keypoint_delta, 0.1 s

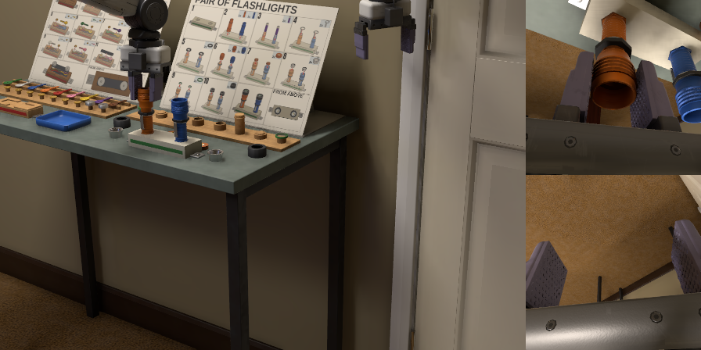R 249 402 1775, 3 100 1, 94 -3 35, 94. L -257 496 1785, -4 99 -11, 94 0 -34, 34. Base. Camera 609, 0 36 93, 100 1 0

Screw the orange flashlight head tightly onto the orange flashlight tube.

R500500500 L493503485478502538543502515 B500500500
